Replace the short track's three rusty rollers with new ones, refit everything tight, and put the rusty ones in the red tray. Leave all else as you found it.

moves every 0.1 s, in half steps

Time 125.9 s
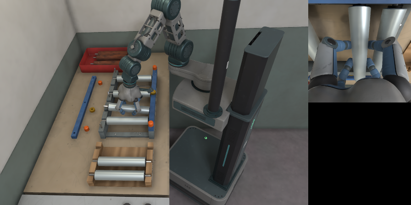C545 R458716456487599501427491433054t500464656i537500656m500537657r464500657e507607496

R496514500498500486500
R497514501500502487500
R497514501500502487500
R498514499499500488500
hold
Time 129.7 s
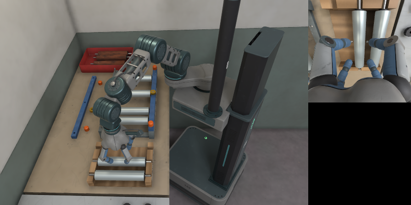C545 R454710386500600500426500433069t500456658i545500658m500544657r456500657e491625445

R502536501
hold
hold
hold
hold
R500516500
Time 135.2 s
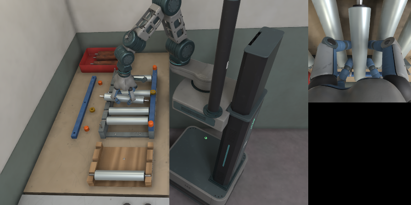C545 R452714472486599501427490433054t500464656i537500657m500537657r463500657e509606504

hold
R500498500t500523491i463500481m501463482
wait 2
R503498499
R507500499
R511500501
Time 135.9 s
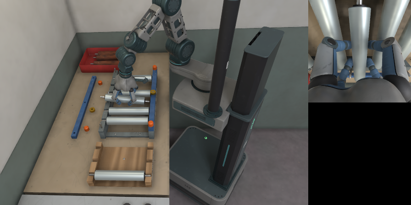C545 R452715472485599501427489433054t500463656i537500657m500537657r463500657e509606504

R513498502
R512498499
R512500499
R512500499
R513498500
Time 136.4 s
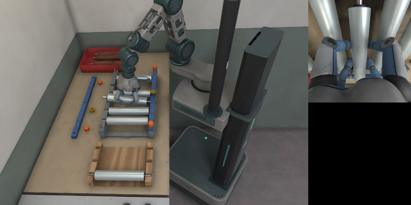C545 R455715472485599501427489433054t500463656i537500657m500537657r463500657e511605505

R513498500
R511498501
R511498501
R512498499
R512498499
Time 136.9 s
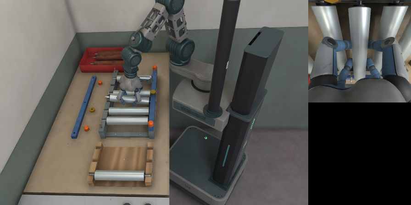C545 R458715472485599501427489433054t500463656i537500657m500537657r463500657e512605506

R512498499
R509498500m501464481
R507498499501500498500m501463481
R500498500m501463481
Rm501463481
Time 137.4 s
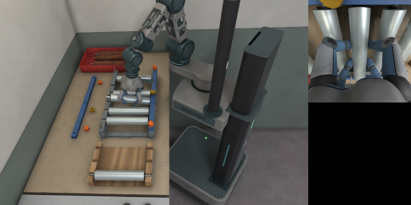C545 R459715472485599501427490433054t500463656i537500657m500537657r463500657e513605506

Rm501464481
Rm501464481
Rm501464481
Rm501464482
R500500500500500496500m501464482
R497508501500500491500m501464482
R497512501500500487500m501464482
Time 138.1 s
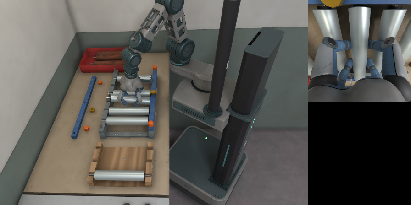C545 R459716472488599501426492433054t500463656i537500657m500537657r463500657e511605505

R497514501498500486500t500522491m501464481
R497514501498500486500m501464481
R497514501499500488500m501464482
R498510499500500491500m501464482
R500504500m502464482
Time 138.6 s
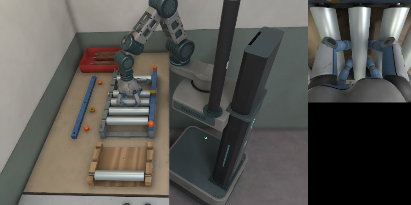C545 R459720472500600500426500433054t500463656i536500657m500537657r463500657e504607502

Rm502464482
Rm502464482
Rm502464482
R500502500t500517494i472500487m501472488r527500488
Rt500506498i490500497m500490497r510500497
Rt500499500i501500500m500501500r499500500
Rt500497500i503500500m500503500r497500500
Rt500495500i505500500m500505500r495500500
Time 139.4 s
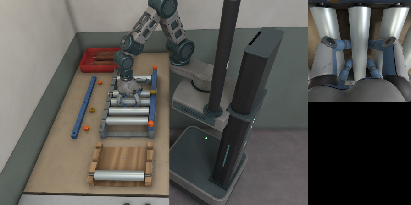C545 R459720472500600500426500433060t500460657i540500657m500540657r460500657e504608502

Rt500494500i506500500m500506500r494500500
Rt500494501i506500500m500506500r494500500
Rt500498501i503500500m500503500r497500500
R500482500
R500450500
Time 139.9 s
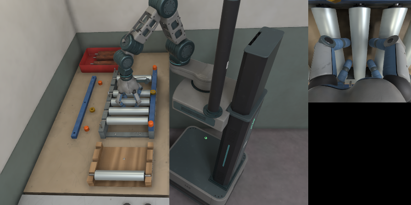C545 R459717472500600500426500433071t500455658i545500657m500545657r455500657e505607503

R501422498
R501406498
R499410479
R497424450
R496448420
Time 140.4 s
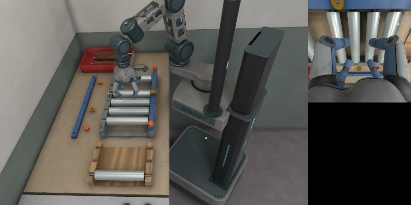C545 R458696465499600500426499433070t500455658i545500657m500545657r455500657e513604506

R496476401
R495496389
R497502386
R497500386
R496500387
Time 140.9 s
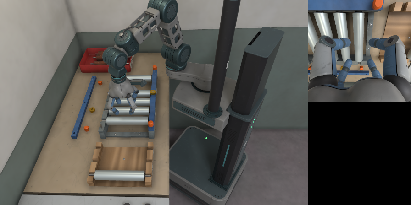C545 R457694436500600500426500433070t500455658i545500657m500545657r455500657e504607489

R495500389
R496502387
R496500387
R496500387
R495500389
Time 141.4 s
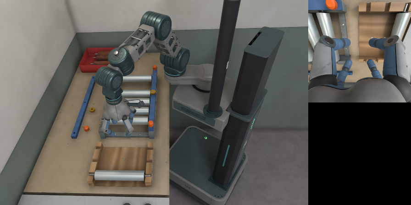C545 R456694406501600500426501433070t500455658i545500657m500545657r455500657e497613466

R495500389
R495500389
R496502387
R497510395
R495526407
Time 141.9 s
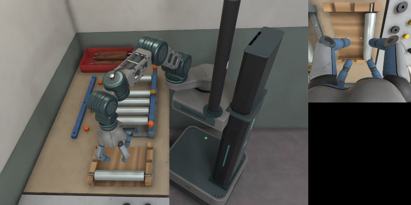C545 R454696378501600500426501433070t500455658i545500657m500545657r455500657e492624441

R497546432
R498564462
R500568487
R499562497
R499546502
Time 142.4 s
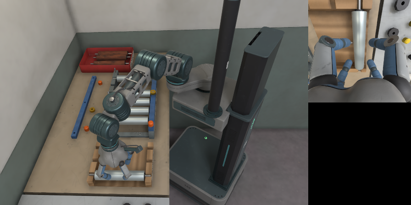C545 R454711370500600500426500433070t500455658i545500657m500545657r455500657e490633431

hold
R499504502
hold
hold
R500514500
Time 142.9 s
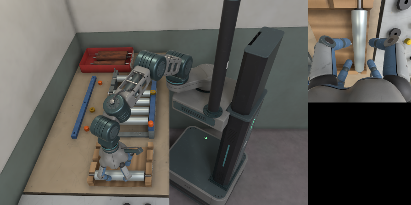C545 R454713370500600500426500433070t500455658i545500657m500545657r455500657e490634431

R502530501
R502536501
R502532501
R500530500e495518497
R500526500
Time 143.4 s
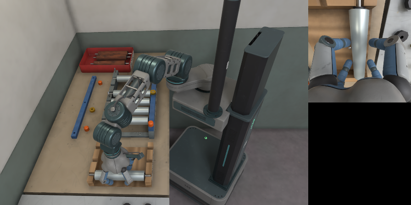C545 R454722370500600500426500433070t500455658i545500657m500545657r455500657e489637430

R499516502
hold
hold
R500500500t500505500i496500500m500496500r504500500
hold
Rt500505500i496500500m500496500r504500500
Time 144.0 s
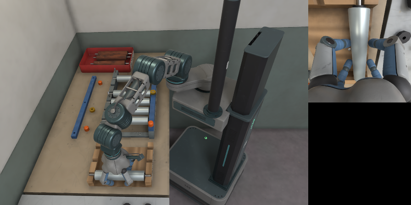C545 R454723370500600500426500433065t500459658i542500657m500542657r458500657e489638430

Rt500500499i496500500m500496500r504500500
Ri496500500m500496500r504500500
Rt500499500i496500500m500496500r500500501
Rt500504500i495500499m500495499r505500499
Rt500514496i481500493m500481493r520500493
Rt500522492i468500486m500468486r534500486
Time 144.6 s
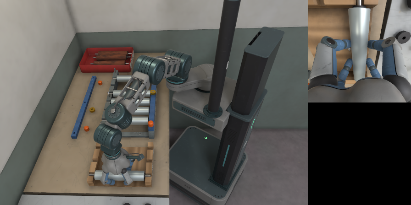C545 R454723370500600500426500433057t500461657i538500657m500537657r461500657e489638430

Rt500524490i464500482m500464482r537500482
Rt500522491i465500483m500465483r535500483
hold
hold
R500482500
R500462500
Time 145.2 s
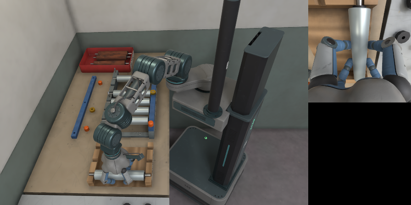C545 R454721370500600500426500433054t500463656i536500656m500536656r463500657e489637430

R500440500
R502426501
R501414503
R500412509
R499424535
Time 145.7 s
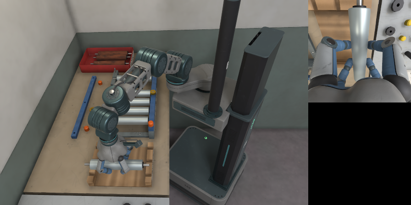C545 R454701372500600500426500433054t500463656i536500656m500536656r463500657e491631433

R499442564501500503500
R498466592
R499484606501500503500
R499496610501500503500
R499498610501500503500
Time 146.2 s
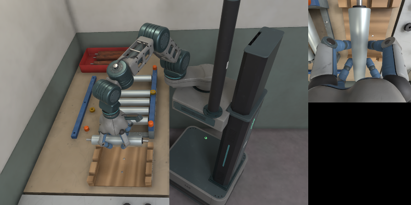C545 R453696397497600500426498433054t500463656i536500656m500536656r463500657e495618453

R501498611501500503500
R499496610501500503500
R499496610501500503500
R499496610501500503500
R499498610501500503500i466501483m501466483r535501483
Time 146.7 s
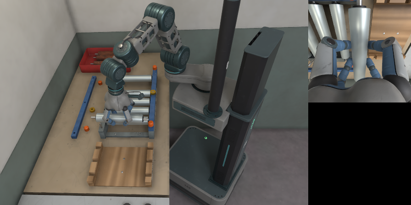C545 R453696426493600500426495433054t500463656i536500656m500536656r463500657e500609477

R499498610501500503500i466501483m501466483r535501483
R499496610501502503500i466501483m501466483r535501483
R499496610501502503500i466501483m501465483r535501483
R499498610501500503500i466501483m501465483r535502483
R499498610503500504500i466502483m501465483r535502483
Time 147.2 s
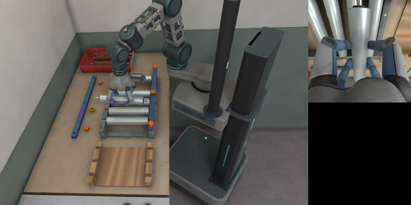C545 R453696455490600500426493433054t500463656i536500656m500536656r463500657e509605497

R499496610i466502483m501466483r535502483
R499498610501500503500i466502483m501466483r535502483
R499498610501500503500i466502483m501466483r535502484
R501498611501500503500i466502483m501465483r535502484
R499498610501500503500i466502483m501465483r535502483
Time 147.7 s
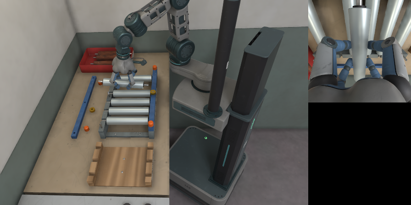C545 R452696484488599500427491433054t500463656i536500656m500536656r463500657e519603513

R498500607501500503500i466502483m501466483r535502483
R499510595501502503500i466502483m501466483r535502484
R502526576501502503500i466502483m501465483r535502484
R501544545i466502483m501465483r535502484
R500558520502500501500i466502483m501465483r535502484
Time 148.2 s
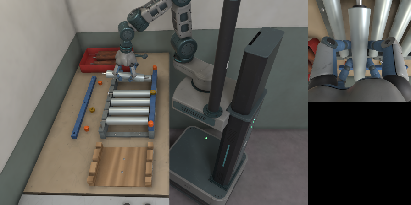C545 R452703504486599500426490433054t500463656i536500656m500536656r463500657e523603520

R503556504i466502483m501466483r535502484
R504548500i466502483m501466483r535502484
R507536499i466502483m501465483r535502484
R509528500i466502483m501465483r535502484
R505514498i466502483m501465483r535502484
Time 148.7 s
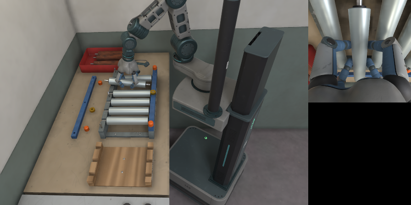C545 R454714504486599501427490433054t500463656i536500656m500536656r463500657e517604518

Ri466503483m501465483r535503484
Ri466503483m501465483r535503484
Ri466503483m501465483r535503484
Ri466503483m501465483r535503484
R504498502i466503483m502465483r535503484
R508498502i466503483m502465483r535503484
R511500501i465503483m502465483r535503484
R511500501i465503483m502465483r535503484
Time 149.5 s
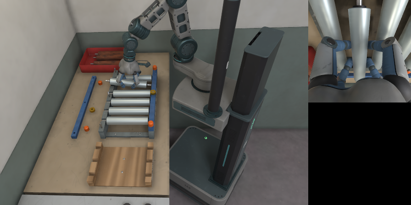C545 R455714504485599501426490433054t500463656i536500656m500536656r463500657e518604518

R511500501i465503483m502465483r535503484
R513498502t500521492i465503483m502465483r535503484
R513498502i466503483m502465483r535503484
R512498499i465503483m502465483r535503484
R512498499i465503483m502465483r535503484
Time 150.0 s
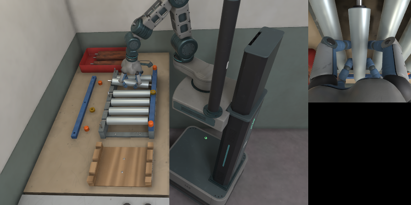C545 R458715504485599501426490433054t500463656i536500656m500536656r463500657e520604519

R512498499i465503483m502465483r535503484
R512498499i465503483m502465483r535503484
R513498500i465503483m502465483r534503484
R513498500i465503483m502465483r534503484
R512498499i465503483m502465483r534503484
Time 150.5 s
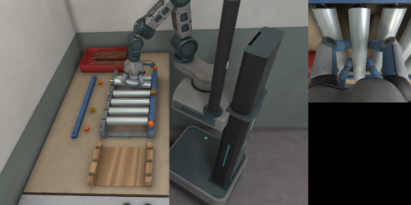C545 R461715504485599501426490433054t500463656i536500656m500536656r463500657e523603520

R509498500i465503483m502465483r534503484
R507498499i465503483m502465482r534503484
R500498500500500500500i465503483m502465482r534503484
Ri465503483m502465482r534503484
Ri465503483m502465482r534503484
